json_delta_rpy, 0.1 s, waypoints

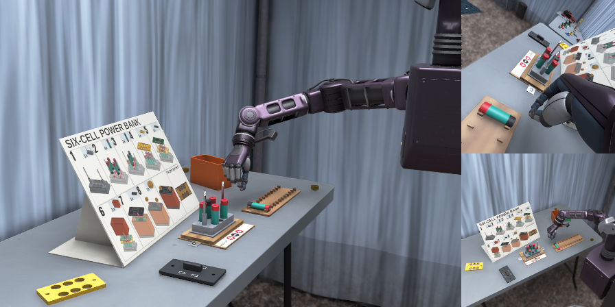R 537 -106 69, -15 2 -99, 19 98 -1, 0, tips 13 35 103, 14 44 104, 5 37 61, -8 34 54, -18 33 49. Base. Camera 98 1244 505, 32 -92 -23, -94 -34 3

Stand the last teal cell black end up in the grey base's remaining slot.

{"arm": {"position": {"x": -2.3, "y": -11.4, "z": -20.0}, "rotation": {"roll": 1.1, "pitch": 1.2, "yaw": 4.3}, "thumb": {"thumb_x": 0.6, "thumb_y": 6.6, "thumb_z": -2.6}, "index": {"index_x": 1.1, "index_y": -6.4, "index_z": -2.5}, "middle": {"middle_x": 0.0, "middle_y": 0.0, "middle_z": -2.9}, "ring": {"ring_x": 0.1, "ring_y": 0.0, "ring_z": -1.1}, "little": {"little_x": 0.4, "little_y": 0.0, "little_z": -1.1}}}
